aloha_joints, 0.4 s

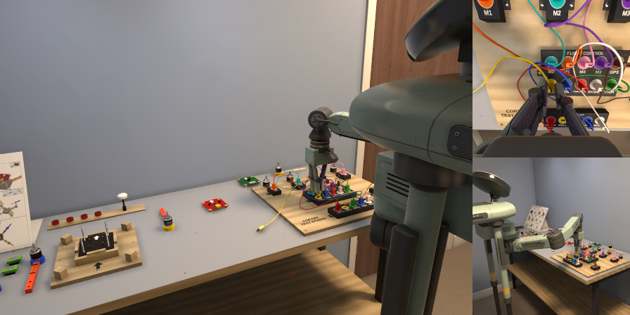R joints 69 100 -79 102 -78 98 -144, 698 -138 70, 0 1 -100, -1 -100 -1, 12. Torso joints 591. Base. Camera -170 516 539, 88 -35 -31, -39 -92 -5
[1.196, 1.744, -1.386, 1.779, -1.356, 1.709, -2.520, 0.10, 0.591, 0.000, 0.000, 0.000]

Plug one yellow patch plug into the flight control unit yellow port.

[1.198, 1.726, -1.408, 1.791, -1.380, 1.687, -2.516, 0.06, 0.590, 0.000, 0.000, 0.000]
